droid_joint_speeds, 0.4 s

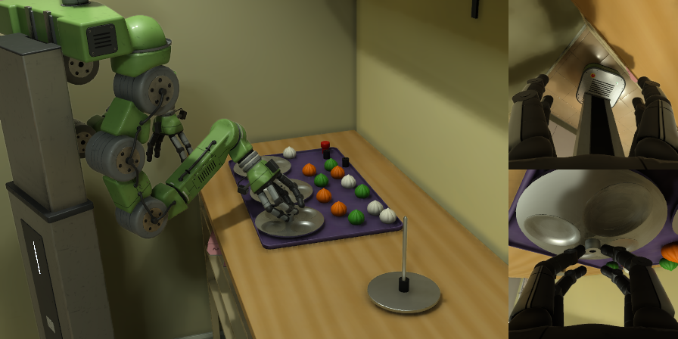R joints -6 -38 42 114 98 121 105, 384 -328 894, 30 -61 -73, 90 44 0, 20, tips 18 -18 147, 18 19 147, -18 19 147, -18 -19 147. L joints -1 -58 90 85 111 158 -140, 344 193 902, 0 0 -100, 31 -95 0, 126, tips 18 74 147, 18 -74 147, -18 -74 147, -18 74 147. Torso joints 677. Base. Camera -632 -1531 1663, 55 74 -38, 78 -62 -6

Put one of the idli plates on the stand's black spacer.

[0.00, 0.00, 0.02, 0.00, -0.01, 0.02, -0.02, 0.98, 0.000, 0.009, -0.005, 0.000, -0.016, -0.008, 0.000, -0.016, -0.007, 0.000, 0.016, -0.007, 0.00, 0.00, 0.00, 0.00, 0.00, 0.00, 0.00, 0.00, 0.000, 0.000, 0.000, 0.000, 0.000, 0.000, 0.000, 0.000, 0.000, 0.000, 0.000, 0.000, 0.000, 0.000, 0.000, 0.000]
